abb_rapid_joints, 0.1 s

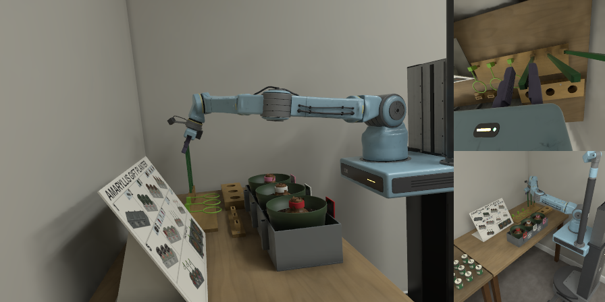R joints -14 82 -92 61 76 91 103, 791 -157 241, 45 -3 -89, 0 -100 3, 24. Torso joints 581. Base. Camera 684 1058 369, -5 -99 -12, -99 6 -9
MoveAbsJ [-14.1,82.5,-92.2,61.5,76.5,91.0,103.1], vmax, fine, tool0;
g_MoveTo 24.2;
Set_torso [581.4];
Set_base [0.0,0.0,0.0];

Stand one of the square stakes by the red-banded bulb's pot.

g_MoveTo 0.2;
Set_base [0.0,0.2,0.0];
